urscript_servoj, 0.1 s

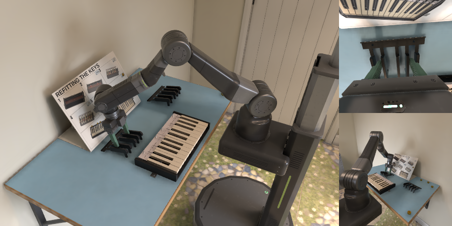R joints -33 61 59 9 73 29, 568 296 36, -26 -1 -96, 2 -100 0, 77. Torso joints 456. Base. Camera -75 1109 1004, 35 -70 -63, -89 -45 1
servoj([-0.5831, 1.0724, 1.0272, 0.1488, 1.2715, 0.5069])
rq_move(77)
set_torso([0.456])
set_base([0.000, 0.000, 0.0000])

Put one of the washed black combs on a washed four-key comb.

servoj([-0.5833, 1.0677, 1.0270, 0.1489, 1.2759, 0.5077])
rq_move(100)
set_base([0.000, 0.000, -0.0002])
